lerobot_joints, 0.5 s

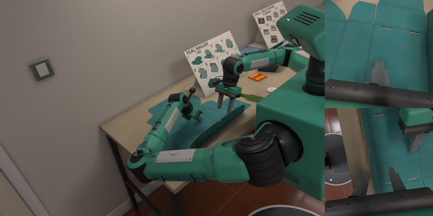R joints 81 40 -75 125 88 -86 -7, 460 -77 881, 6 27 -96, 100 1 6, 46. L joints 68 28 -73 97 87 -66 -28, 583 -25 798, 0 -58 -81, -100 1 -1, 0. Torso joints 491. Base. Camera -179 680 1543, 71 -46 -53, -62 -77 -17
{"right_j1.pos": 81.3, "right_j2.pos": 39.9, "right_j3.pos": -75.0, "right_j4.pos": 124.6, "right_j5.pos": 88.2, "right_j6.pos": -85.6, "right_j7.pos": -7.3, "right_grip.pos": 41, "left_j1.pos": 68.5, "left_j2.pos": 28.0, "left_j3.pos": -73.5, "left_j4.pos": 97.3, "left_j5.pos": 87.2, "left_j6.pos": -65.8, "left_j7.pos": -27.6, "left_grip.pos": 0, "t1.pos": 491.5, "forward.pos": 0.0, "left.pos": 0.0, "turn_left.pos": 0.0}

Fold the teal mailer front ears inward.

{"right_j1.pos": 80.4, "right_j2.pos": 53.4, "right_j3.pos": -73.7, "right_j4.pos": 139.6, "right_j5.pos": 93.1, "right_j6.pos": -87.4, "right_j7.pos": -4.8, "right_grip.pos": 61, "left_j1.pos": 68.1, "left_j2.pos": 27.7, "left_j3.pos": -74.1, "left_j4.pos": 96.8, "left_j5.pos": 87.0, "left_j6.pos": -66.0, "left_j7.pos": -27.7, "left_grip.pos": 0, "t1.pos": 491.8, "forward.pos": -0.1, "left.pos": 0.0, "turn_left.pos": 0.0}
